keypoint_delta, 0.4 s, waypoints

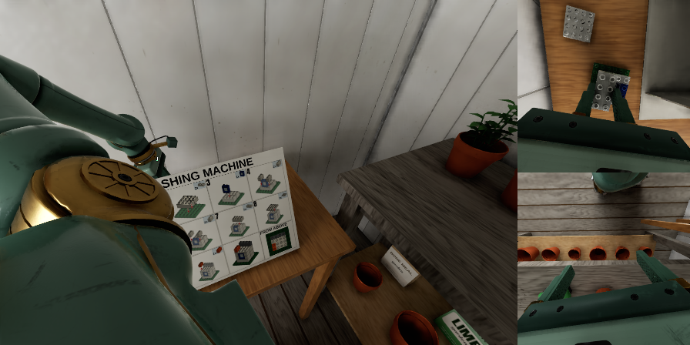R 419 332 -67, 0 100 0, -57 0 82, 110. L -283 489 481, 26 96 5, 17 1 -98, 30. Base. Head 55 42. Camera 1349, 0 67 74, 100 0 0

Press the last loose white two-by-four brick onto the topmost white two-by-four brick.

R500500500 L501505501497500509501500489 B500500500
